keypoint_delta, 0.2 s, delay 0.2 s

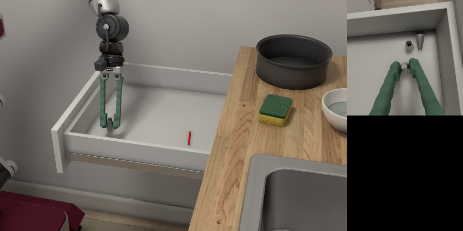R -172 797 1212, -4 91 -42, -100 0 10, 16. Camera 1613, 0 54 84, 100 0 0

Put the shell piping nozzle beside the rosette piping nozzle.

R476525486482500499493499506
